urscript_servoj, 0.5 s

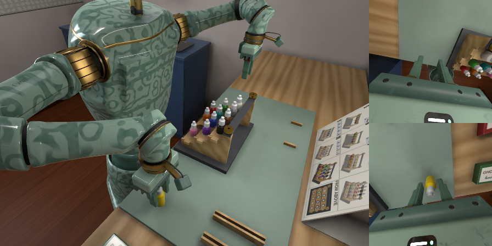R joints 124 69 -120 127 117 -93 83, 414 -309 870, 1 0 -100, 0 -100 0, 36. L joints 122 58 -94 122 144 -116 104, 429 245 987, 0 0 -100, 1 -100 0, 36. Torso joints 228. Base. Camera 621 -536 1347, -40 67 -63, 85 53 2
servoj([2.1721, 1.2122, -2.0970, 2.2201, 2.0456, -1.6178, 1.4543]) # right
rq_move(171) # right
servoj([2.1299, 1.0187, -1.6447, 2.1379, 2.5105, -2.0286, 1.8078]) # left
rq_move(171) # left
set_torso([0.228])
set_base([0.000, 0.000, 0.0000])

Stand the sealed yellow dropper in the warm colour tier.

servoj([2.1739, 1.2129, -2.0958, 2.2197, 2.0494, -1.6202, 1.4539]) # right
rq_move(212) # right
